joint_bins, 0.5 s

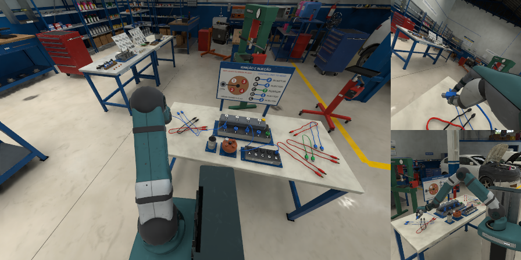R joints 78 38 104 -22 14, 228 -652 997, 23 -35 -91, 0 -93 36, 1, tips 13 36 125, 16 58 126, 7 45 62. Torso joints 673. Base. Head -85 45. Camera -52 92 1628, 6 -71 -71, -100 -9 0

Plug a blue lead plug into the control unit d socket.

128 128 128 128 128 0 128 128 128 128 128 128 128 128 128 128 94 128 127 128 128
